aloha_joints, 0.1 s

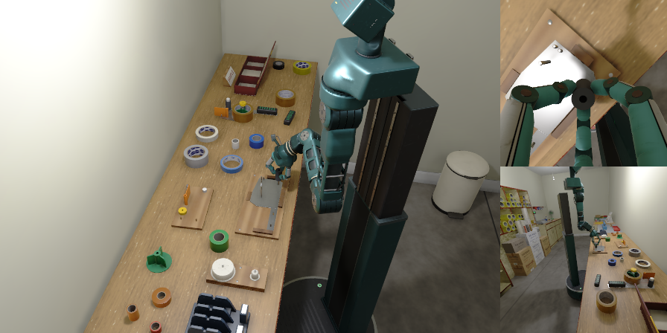R joints 98 -8 118 45 -88 101, 127 -322 86, 6 -26 -96, -95 27 -13, 22, tips 0 -19 151, 16 9 152, -17 10 152. Torso joints 811. Base. Camera 620 936 1290, -21 -72 -66, -96 27 1
[1.708, -0.138, 2.059, 0.779, -1.533, 1.769, 0.15, 0.000, -0.019, 0.151, 0.016, 0.009, 0.152, -0.017, 0.010, 0.152, 0.811, 0.000, 0.000, 0.000]

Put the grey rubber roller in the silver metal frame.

[1.708, -0.151, 1.991, 0.784, -1.474, 1.710, 0.05, 0.000, -0.012, 0.148, 0.006, 0.003, 0.147, -0.006, 0.004, 0.147, 0.811, 0.000, 0.000, 0.000]
